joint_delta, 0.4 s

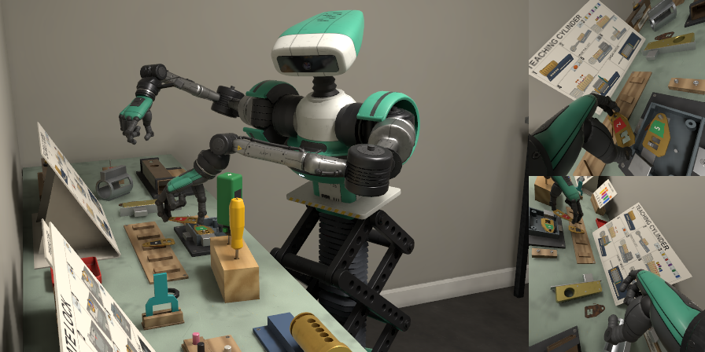R joints 108 115 -74 120 106 -75 -11, 365 -443 180, 1 -1 -100, 95 32 1, 30, tips 16 16 107, 16 78 108, 6 44 74, -10 41 66, -22 39 59. L joints 93 28 -81 100 76 -58 13, 512 -72 75, 3 -5 -100, -50 86 -6, 69, tips 15 -5 124, 24 -89 125, 6 -90 125, -10 -41 57, -21 -41 51. Torso joints 202. Base. Camera 1436 1102 577, -69 -67 -26, -69 72 -1

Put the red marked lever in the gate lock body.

R500501500500500500500499t500500500i500500500m500500500r500500500l500500499 L455480554447710450113485t500488500i499505500m501507500r499499499l500499499 B500500500
